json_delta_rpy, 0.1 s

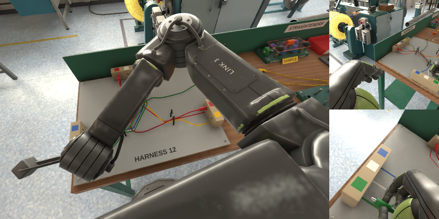R 289 112 36, -10 19 -98, 99 -6 -11, 0, tips 18 36 106, 19 57 108, 7 45 63, -10 43 56, -22 42 51. L 394 457 258, -34 -51 -79, -77 64 -8, 96, tips 15 12 123, 21 -106 124, 4 -106 125, -13 -107 122, -28 -104 102. Base. Head -23 57. Camera 87 -23 488, 51 -22 -84, -39 -92 0

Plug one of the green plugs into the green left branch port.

{"right": {"position": {"x": 1.3, "y": 2.0, "z": -1.3}}}
